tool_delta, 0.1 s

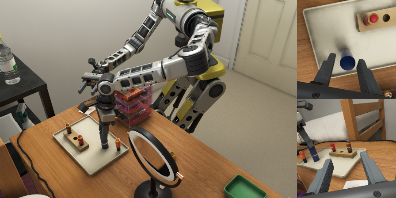R -288 704 993, -23 0 -97, -97 0 23, 51. L -179 706 735, -18 98 -6, -33 0 94, 40. Base. Camera 794, -1 60 80, 100 1 0

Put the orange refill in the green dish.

R500500500 L485486477502500490495 B500500500
